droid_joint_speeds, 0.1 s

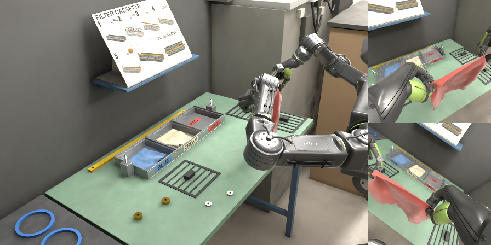R joints 86 52 -48 126 79 -99 68, 417 -165 277, -1 21 -98, 100 4 0, 0, tips 15 45 121, 23 56 124, 6 54 123, -10 43 56, -22 42 51. L joints 102 45 -79 118 84 -64 74, 441 36 265, -11 -45 -88, -97 23 0, 0, tips 16 -44 122, 24 -57 125, 5 -56 124, -10 -43 56, -22 -42 51. Torso joints 367. Base. Camera -1 1255 915, 47 -74 -48, -86 -51 -5

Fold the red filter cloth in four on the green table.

[0.00, 0.00, 0.00, 0.00, 0.00, 0.00, 0.00, 1.00, 0.000, 0.000, 0.000, 0.000, 0.000, 0.000, 0.000, 0.000, 0.000, 0.000, 0.000, 0.000, 0.000, 0.000, 0.000, 0.00, 0.00, 0.00, 0.00, 0.00, 0.00, 0.00, 1.00, 0.000, 0.000, 0.000, 0.000, 0.000, 0.000, 0.000, 0.000, 0.000, 0.000, 0.000, 0.000, 0.000, 0.000, 0.000, 0.000, 0.000, 0.000, 0.00]
